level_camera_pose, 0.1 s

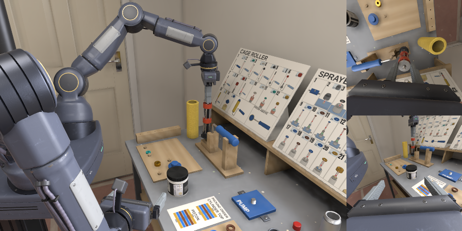R -99 470 561, 24 26 94, 97 0 -25, 110. L 132 389 1055, 0 100 0, 0 0 100, 33. Base. Camera 1424, -1 40 92, 100 3 0
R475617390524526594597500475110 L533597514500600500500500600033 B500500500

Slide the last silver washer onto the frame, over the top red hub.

L533600514500600500500500600027
